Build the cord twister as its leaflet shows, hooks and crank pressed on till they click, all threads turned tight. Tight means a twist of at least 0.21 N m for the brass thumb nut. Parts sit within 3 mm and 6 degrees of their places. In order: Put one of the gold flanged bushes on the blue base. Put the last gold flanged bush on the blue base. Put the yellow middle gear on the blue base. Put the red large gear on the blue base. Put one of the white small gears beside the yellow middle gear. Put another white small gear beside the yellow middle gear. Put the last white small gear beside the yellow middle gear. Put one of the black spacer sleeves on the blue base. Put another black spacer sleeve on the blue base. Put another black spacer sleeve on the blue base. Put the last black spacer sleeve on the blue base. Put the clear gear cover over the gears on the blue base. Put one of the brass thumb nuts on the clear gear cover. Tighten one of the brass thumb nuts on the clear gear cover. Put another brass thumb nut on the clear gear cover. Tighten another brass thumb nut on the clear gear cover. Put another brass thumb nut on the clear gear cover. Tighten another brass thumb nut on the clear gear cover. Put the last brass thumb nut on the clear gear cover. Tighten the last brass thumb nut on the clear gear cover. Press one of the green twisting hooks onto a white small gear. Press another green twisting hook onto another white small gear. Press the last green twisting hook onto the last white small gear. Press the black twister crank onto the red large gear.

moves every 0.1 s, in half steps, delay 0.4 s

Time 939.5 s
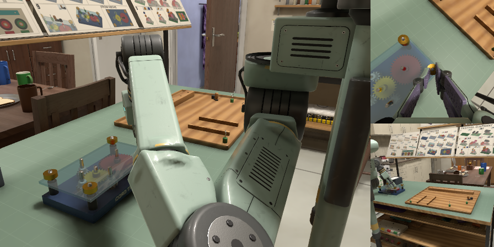C521 R476573409493588546596494526014e506559304

R500502500497534518500
R500504500498534519500
R499504502498534519500
R497502500497534518500
R497502500495534519500
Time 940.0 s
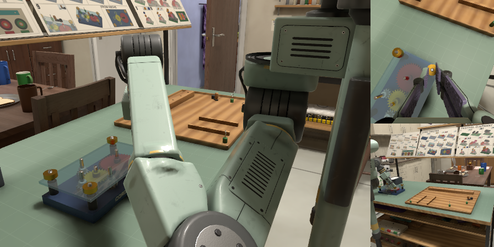C521 R476573409493588546599511493016e503563305

R497502500497534520500
R499504502497522513500
R499504502499508504500
hold
hold
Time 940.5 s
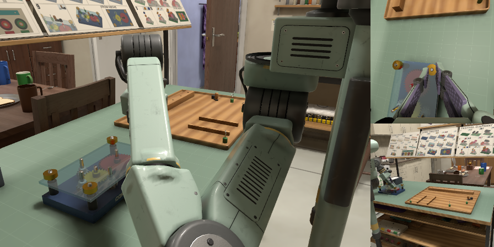C521 R476573409493588546588527462016e502567307

R500500500500500500500
hold
hold
hold
R500502500500500500518
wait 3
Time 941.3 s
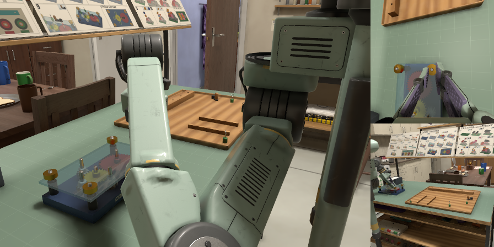C521 R476573409493588546586529458015e502568307

hold
hold
R499500502501490496500
R499500502504458478500
R500502500506424459500
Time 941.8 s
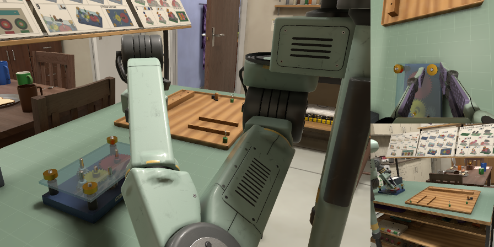C521 R476573409493588546586529458033e502568307

R498502499507408452500
R498500499507406452500
R500500500508404450500
R500500500509408452500
R501500498508406450500
